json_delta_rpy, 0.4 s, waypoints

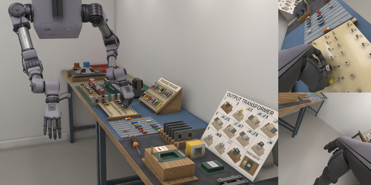R 621 -38 901, 0 -1 -100, 100 0 0, 96, tips 15 -12 123, 26 105 124, 5 106 125, -16 106 122, -40 102 103. L 112 393 835, -24 -5 -97, -90 -37 24, 2, tips 15 -34 108, 22 -59 110, 5 -45 62, -12 -42 56, -28 -40 51. Base. Camera 2176 -24 1516, -94 23 -27, 24 97 1

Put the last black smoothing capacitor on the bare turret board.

{"right": {"position": {"x": -0.1, "y": -0.1, "z": 0.0}}, "left": {"position": {"x": -0.5, "y": 0.0, "z": -6.4}, "rotation": {"roll": 0.0, "pitch": 0.0, "yaw": 0.1}, "grip": 0.00, "thumb": {"thumb_x": 1.3, "thumb_y": -6.0, "thumb_z": -2.3}, "index": {"index_x": 0.0, "index_y": 5.9, "index_z": -2.8}, "middle": {"middle_x": 0.0, "middle_y": -0.1, "middle_z": 0.0}, "ring": {"ring_x": 0.1, "ring_y": 0.0, "ring_z": -0.1}, "little": {"little_x": 0.4, "little_y": 0.7, "little_z": 0.6}}, "base": {"forward": -0.2, "left": 0.0, "turn_left": 0.0}}
